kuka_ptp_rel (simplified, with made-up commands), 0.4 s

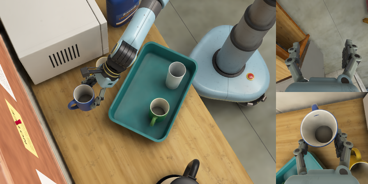R joints 25 38 58 11 -56 -130, 551 -678 892, 41 -48 -78, -85 -52 -13, 66. L joints 26 0 89 0 -114 0, 501 240 916, 0 0 -100, 0 100 0, 104. Torso joints 537. Camera 946 -512 2028, -36 0 -93, -12 99 5

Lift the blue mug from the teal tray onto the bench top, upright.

R: PTP_REL {A1 4.27, A2 -3.63, A3 -13.68, A4 -3.85, A5 9.95, A6 -0.82}
R: GRIP(56.4)
L: PTP_REL {A1 0.03, A2 0.00, A3 -0.08, A4 0.00, A5 0.03, A6 0.00}
